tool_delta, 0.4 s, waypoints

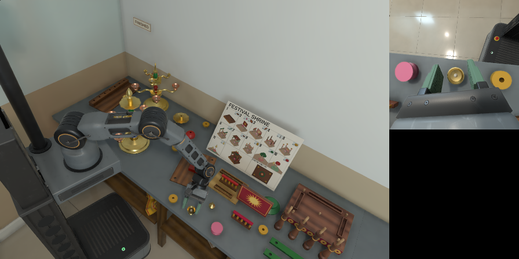R 82 1058 569, -26 74 -62, -92 -1 38, 52. Base. Camera 1879, 7 70 71, 100 -9 0

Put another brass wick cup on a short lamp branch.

R478499523500500500500 B500500500
